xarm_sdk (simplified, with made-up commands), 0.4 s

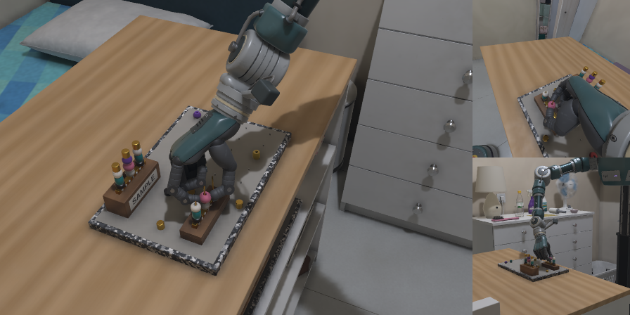R 528 11 53, -27 33 -91, 77 64 0, 5, tips 17 31 107, 18 59 108, 7 43 69, -10 41 61, -22 40 55. Base. Camera 276 401 571, 33 -66 -68, -90 -45 -1
arm.set_servo_cartesian([527.7, 11.5, 52.8, 179.8, -25.2, 130.1])
arm.set_gripper_position(46)
arm.move_thumb(17.0, 30.8, 106.8)
arm.move_index(18.2, 58.6, 108.4)
arm.move_middle(6.6, 43.3, 69.4)
arm.move_ring(-9.7, 40.8, 61.5)
arm.move_little(-21.5, 40.2, 55.5)
base.move(0.0, 0.0, 0.0)

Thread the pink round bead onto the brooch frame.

arm.set_servo_cartesian([527.9, 11.0, 51.1, 179.8, -25.2, 130.1])
arm.set_gripper_position(31)
arm.move_thumb(17.0, 31.8, 106.8)
arm.move_index(18.2, 57.6, 108.4)
arm.move_middle(6.6, 43.2, 70.1)
arm.move_ring(-9.7, 40.8, 61.3)
arm.move_little(-21.3, 40.2, 55.4)
base.move(-0.1, -0.1, 0.0)
